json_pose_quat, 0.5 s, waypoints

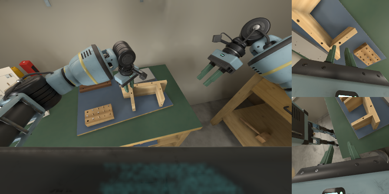R 450 -246 274, -24 56 -79, 97 11 -22, 45. L 508 88 167, 12 3 -99, -76 65 -7, 28. Base. Head 0 50. Camera 96 0 583, 64 0 -77, 0 -100 0
{"right": {"position": [0.450, -0.246, 0.274], "rotation": [0.296, -0.655, -0.683, -0.127], "gripper": 0.045}, "left": {"position": [0.508, 0.088, 0.167], "rotation": [0.061, -0.418, 0.906, -0.011], "gripper": 0.028}, "base": [0.000, 0.000, 0.000], "head": [-0.001, 0.873]}

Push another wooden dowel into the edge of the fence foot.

{"right": {"position": [0.450, -0.246, 0.275]}, "left": {"position": [0.456, 0.155, 0.146], "rotation": [0.026, -0.054, 0.998, 0.005], "gripper": 0.022}}
